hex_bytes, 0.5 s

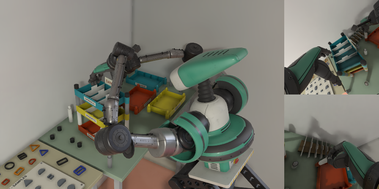R -99 830 1402, -4 100 5, -59 -7 80, 3, tips 16 39 125, 24 58 125, 6 56 126, -10 43 56, -22 42 51. L -125 643 1075, 0 100 0, 79 0 -62, 96, tips 15 12 123, 21 -106 124, 4 -106 125, -13 -107 122, -28 -104 102. Base. Camera 978, 2 53 84, 100 -3 0

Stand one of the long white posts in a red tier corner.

7FD7ED91B815805804FFF800800800800800800800800800800800800800800800800800800800800800000800800800800800800800800800800800800800800800800800800
